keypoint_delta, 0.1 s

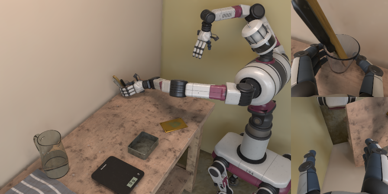R 375 841 1698, 0 100 0, -67 0 -74, 126, tips 0 -75 145, 23 74 147, 0 74 147, -23 74 147. L -146 1097 1654, -91 34 24, 26 0 97, 73, tips 0 47 145, 23 -43 147, 0 -44 147, -23 -42 147. Camera 1144, 0 58 82, 100 0 0

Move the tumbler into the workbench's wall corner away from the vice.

R500500500 L500500500494500478506500522t500492500i500512500m500512500r500512500
